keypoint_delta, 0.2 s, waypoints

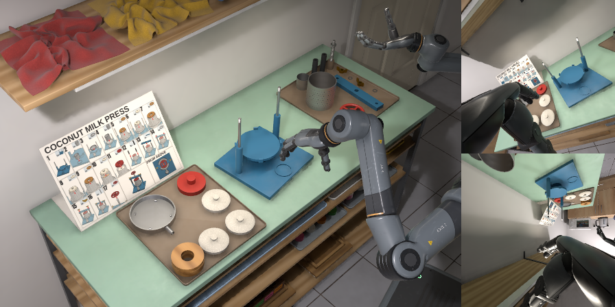R 469 1016 1639, -65 -61 45, -76 49 -43, 96, tips 17 -13 122, 29 106 123, 6 107 125, -18 107 121. L 214 1129 1120, 0 100 0, 83 0 -55, 96, tips 17 13 122, 29 -106 123, 6 -107 125, -18 -107 121. Base. Camera 2236, 0 70 71, 100 0 0

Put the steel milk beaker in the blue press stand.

R514497509534631596516553573t500500500m500500500r500500500 L500500500 B500500500
